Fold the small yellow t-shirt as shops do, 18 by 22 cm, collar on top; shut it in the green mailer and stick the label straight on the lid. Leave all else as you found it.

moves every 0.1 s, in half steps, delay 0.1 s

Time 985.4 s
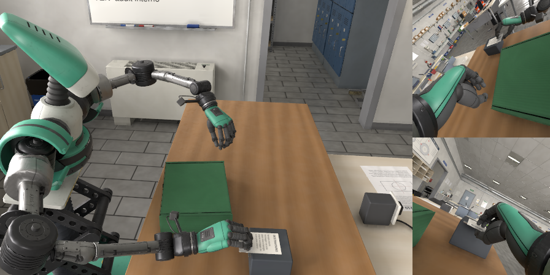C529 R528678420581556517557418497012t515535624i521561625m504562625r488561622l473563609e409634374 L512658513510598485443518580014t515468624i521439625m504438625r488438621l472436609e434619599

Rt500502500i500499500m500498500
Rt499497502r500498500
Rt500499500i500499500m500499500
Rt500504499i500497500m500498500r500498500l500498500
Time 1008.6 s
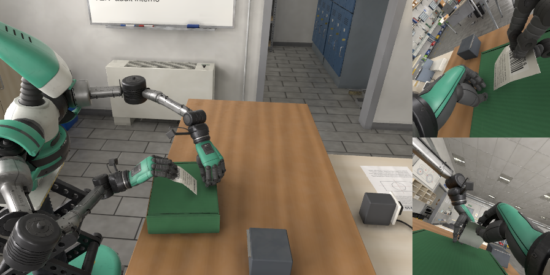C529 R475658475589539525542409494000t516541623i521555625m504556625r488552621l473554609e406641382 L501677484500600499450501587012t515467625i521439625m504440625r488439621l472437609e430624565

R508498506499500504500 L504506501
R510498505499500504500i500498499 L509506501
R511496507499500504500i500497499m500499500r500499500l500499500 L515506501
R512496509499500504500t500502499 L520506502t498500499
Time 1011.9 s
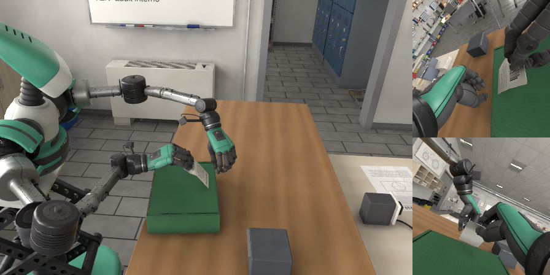C529 R486656484580555523557418497000t516541623i521554625m504554625r488550621l473552609e416637390 L510669491501600499450501587013t515467624i521440625m504440625r488439621l472437609e431622561

R480510498497498499500 L485494501
R482510498497498499500 L485494499
R483512500499498496500 L482496498
R485512499 L482496496
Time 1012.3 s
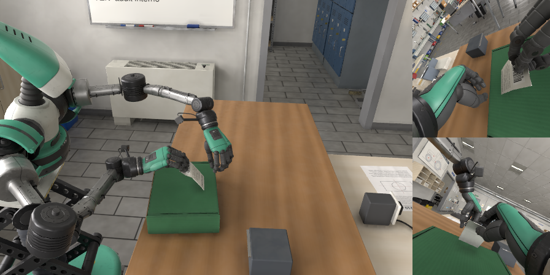C529 R483658483580555524556417499000t516542624i521554625m504555625r488550621l473552609e414638389 L507668491501600499450501587013t515467624i521440625m504440625r488439621l472437609e430622564

R487512500497498499500 L479498495
R489514500 L478498493
R489516500 L476500491
R491516499 L475502488
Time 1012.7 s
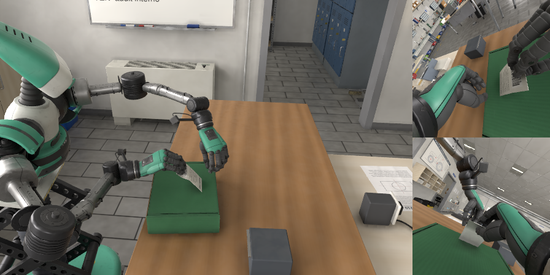C529 R480661483581554524555417501000t516542624i521554625m504555625r488550621l473552609e413640388 L503668490501600499450501587013t515467624i521440625m504440625r488439621l472437609e429621568

R492514501 L474502486
R494516500 L475502483e499488504
R494516500 L478502484
R493516498 L480504486
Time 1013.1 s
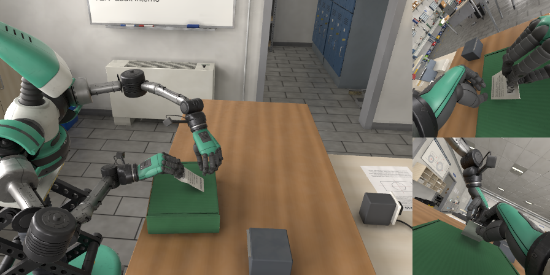C529 R479664483581554524555417501000t516542624i521554625m504555625r488550621l473552609e413642388 L498668487500600499450501587013t515467624i521440625m504440625r488439621l472437609e429620570

R492514501 L483506487
R494512500 L485510486
R494512500 L485512488
R496512499 L487512488
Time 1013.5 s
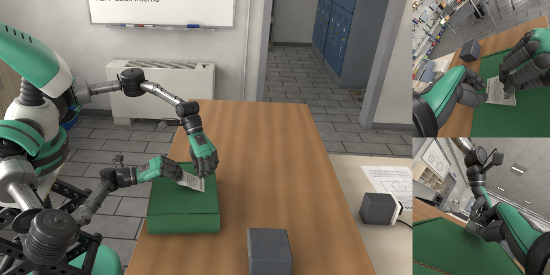C529 R477667483581554524555417501000t516542624i521554625m504555625r488550621l473552609e413643388 L494670484500600499450501587013t515467624i521440625m504440625r488439621l472437609e428619570

R496510499 L490510491
Rm500499500 L493510492
R498504501 L496508495
R498502501r500499500
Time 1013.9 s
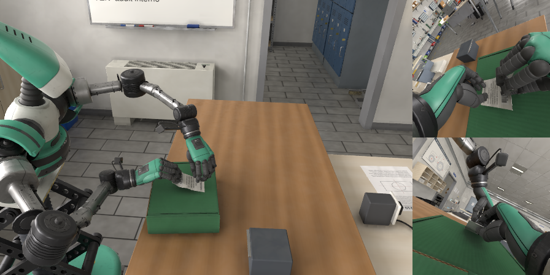C529 R477669483581554524555417501000t516542624i521554625m504555625r488550621l473552609e413644388 L492672483500600499450501587013t515467624i521440625m504440625r488439621l472437609e429619570

hold
hold
L498502501
R500500500 L498506501
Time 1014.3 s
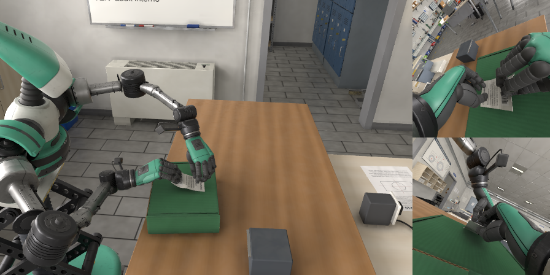C529 R476669483581554524555417501000t516542624i521554625m504555625r488549621l473552609e413644388 L492673482500600499450501587013t515467624i521440625m504440625r488439621l472437609e429620570

L498510501
L501512502
R500500500 L501514502
R502500499 L501514502
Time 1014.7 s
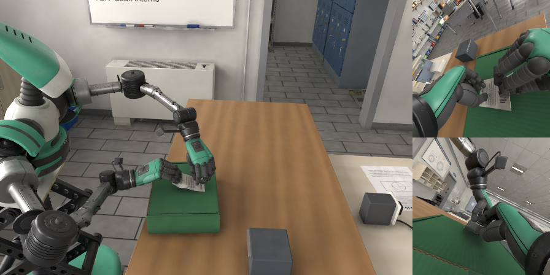C529 R476669483581554524556417501000t516542624i521554625m504555625r488549621l473552609e413644389 L492675483500600499450501587013t515467624i521440625m504440625r488439621l472437609e429621570

L500512500
R500500500 L500510500
R500500500 L500508500
L500508500
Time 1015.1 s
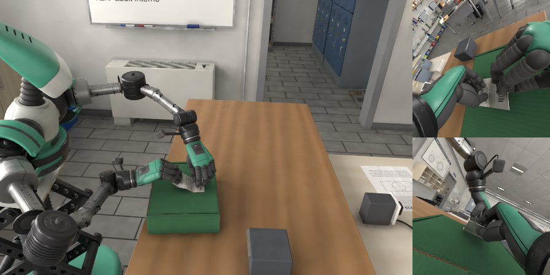C529 R477669483581554524555417501000t516542624i521554625m504555625r488549621l473552609e413644389 L492677483500600499450501587013t515467624i521440625m504440625r488439621l472437609e429622570

R500500500 L500508500
L500508500
hold
L500508500
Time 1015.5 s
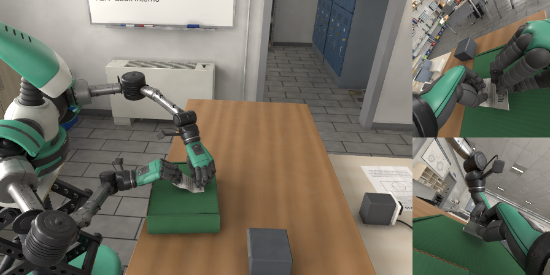C529 R477669483581554524555417501000t516542624i521554625m504555625r488549621l473552609e413644389 L492678483500600499450501587013t515467624i521440625m504440625r488439621l472437609e429622570

R502500499
Re505494502 Lt500499500
hold
hold
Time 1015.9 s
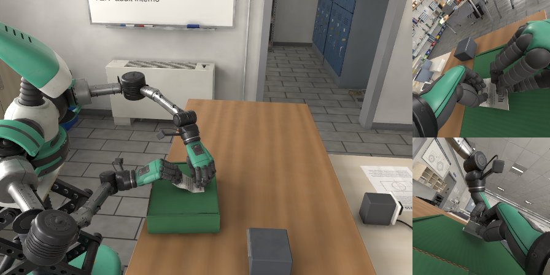C529 R477670483581554524555417501000t516542624i521554625m504555625r488549621l473552609e413644389 L492678483500600499450501587013t515467624i521440625m504440625r488439621l472437609e429622570

R503498501501500502500i500498500 Lt500499501
R504496501499500504500t500501500i500499500m500499500
R504496501500500506500t500499500i500501500m500501500r500501500l500501500
R504496501500500506500i500500499
